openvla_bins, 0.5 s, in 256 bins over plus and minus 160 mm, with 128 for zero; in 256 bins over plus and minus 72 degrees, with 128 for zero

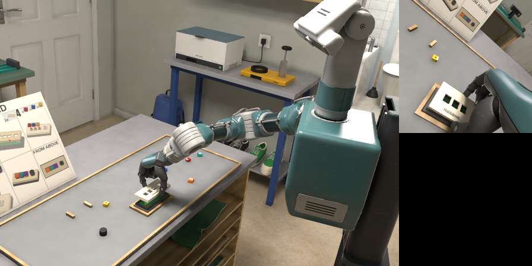R -142 163 1243, -9 90 43, -84 -30 45, 32, tips 15 12 125, 15 75 125, 6 44 66, -10 41 59, -21 40 53. Base. Camera 762, 8 -90 -43

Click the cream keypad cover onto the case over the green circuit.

128 133 130 128 128 128 47 128 128 128 128 128 128 128 128 128 128 128 128 128 128 128 128 128 128
